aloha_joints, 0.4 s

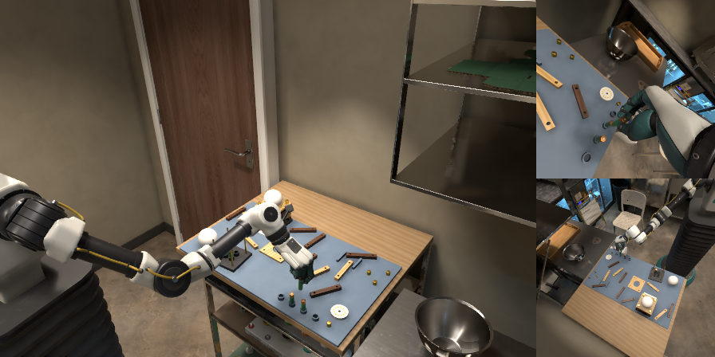R joints 33 35 66 -7 -92 73, 464 -619 141, 0 -1 -100, -3 -100 1, 5, tips 15 36 124, 24 55 126, 6 57 126, -10 40 60, -21 39 54. Torso joints 443. Base. Camera -339 -1043 983, 73 48 -48, 52 -85 -5
[0.573, 0.617, 1.144, -0.116, -1.604, 1.274, 0.06, 0.015, 0.036, 0.124, 0.024, 0.055, 0.126, 0.006, 0.057, 0.126, -0.010, 0.040, 0.060, -0.021, 0.039, 0.054, 0.443, 0.000, 0.000, 0.000]

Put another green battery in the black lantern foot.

[0.637, 0.362, 1.220, -0.369, -1.793, 1.361, 0.00, 0.016, 0.043, 0.122, 0.023, 0.050, 0.125, 0.007, 0.054, 0.124, -0.011, 0.042, 0.057, -0.021, 0.040, 0.053, 0.443, 0.000, 0.000, 0.000]
